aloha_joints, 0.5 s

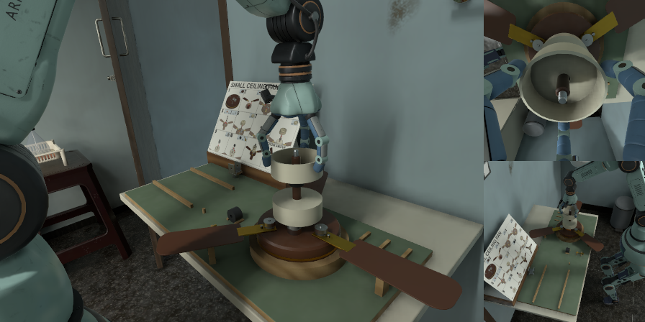R joints 15 13 105 3 54 31, 426 -117 986, 0 0 -100, 67 -75 -1, 99, tips 0 -58 147, 49 27 147, -50 28 147. Torso joints 239. Base. Camera -77 -395 1198, 72 60 -35, 62 -78 -8
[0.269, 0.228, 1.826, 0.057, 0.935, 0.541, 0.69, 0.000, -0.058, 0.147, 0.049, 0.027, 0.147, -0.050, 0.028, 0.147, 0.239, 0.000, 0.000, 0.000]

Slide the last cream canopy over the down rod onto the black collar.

[0.268, 0.243, 1.842, 0.059, 0.902, 0.540, 0.71, 0.000, -0.060, 0.147, 0.051, 0.029, 0.147, -0.053, 0.030, 0.146, 0.239, 0.000, 0.000, 0.000]
